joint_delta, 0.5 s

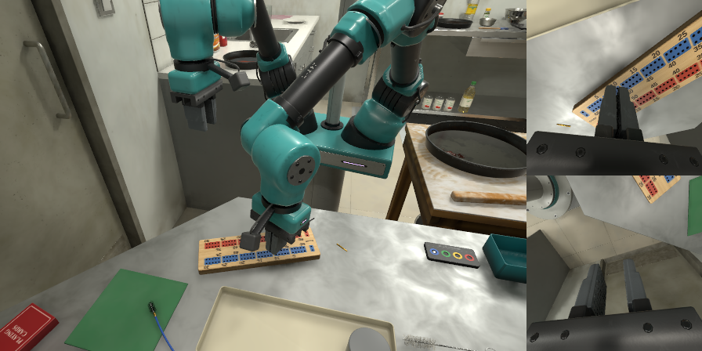R joints -21 29 94 -21 66 -60, 614 -147 252, 0 0 -100, 100 1 0, 24. L joints -20 51 86 -22 49 17, 700 47 70, 4 -6 -100, -30 -95 4, 2. Camera 1060 182 503, -74 -33 -58, -40 92 -1

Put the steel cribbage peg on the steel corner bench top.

R484512526497469460500 L523479520556432242498
